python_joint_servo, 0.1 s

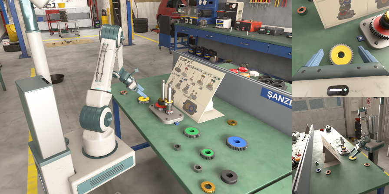R joints -32 31 16 113 -74 54 -49, 522 253 62, 61 -35 -71, -49 -87 0, 103. Torso joints 467. Base. Camera -276 -767 644, 56 70 -43, 77 -63 -2
arm.servo_j([-0.562, 0.540, 0.287, 1.975, -1.292, 0.947, -0.851])
arm.gripper.move(0.103)
torso.move(0.467)
base.move(0.000, 0.000, 0.000)

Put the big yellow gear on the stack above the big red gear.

arm.servo_j([-0.567, 0.557, 0.281, 1.977, -1.307, 0.941, -0.829])
